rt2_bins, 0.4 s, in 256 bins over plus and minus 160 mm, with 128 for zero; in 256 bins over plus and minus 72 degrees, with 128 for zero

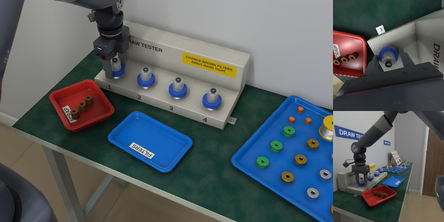R 608 110 58, 1 0 -100, 100 4 1, 59. Base. Camera -19 -460 722, 60 37 -71, 53 -85 0

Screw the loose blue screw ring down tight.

0 128 128 128 128 128 128 151 128 128 128
